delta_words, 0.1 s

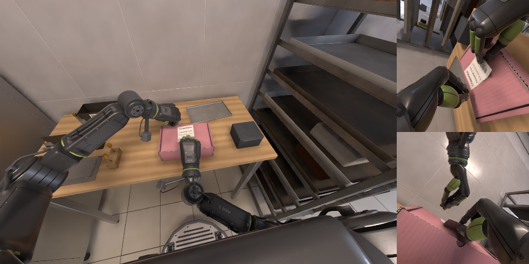R -53 452 351, -8 47 88, -3 -88 47, 0, tips 15 41 124, 17 52 125, 7 45 63, -10 43 56, -22 41 51. L -117 427 422, -12 90 42, -96 0 -27, 0, tips 15 -41 124, 21 -51 126, 4 -50 125, -13 -51 122, -27 -53 109. Base. Head -11 49. Camera 555, 0 75 66, 100 0 0

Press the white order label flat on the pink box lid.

R right 0 open 1t501509497i501490496m500500500r500499500l501500500 L right 25 down 3 away 3 tipaway 0 open 1t501497499i499503499m501501500r500500500l500499500 B500500500 E501500
